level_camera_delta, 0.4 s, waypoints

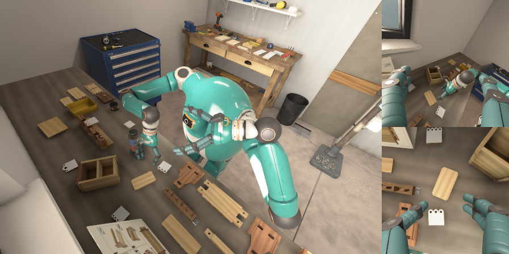R -142 712 501, -9 95 -29, -85 7 52, 66, tips 0 -42 145, 12 41 147, -12 42 147. L 13 380 384, -93 29 22, 12 -33 94, 126, tips 0 75 145, 12 -74 147, -12 -74 147. Base. Camera 1673, 6 69 72, 100 -9 0

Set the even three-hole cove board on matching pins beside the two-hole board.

R569543536527496490501t500500500i500500500m500501500 L500500500
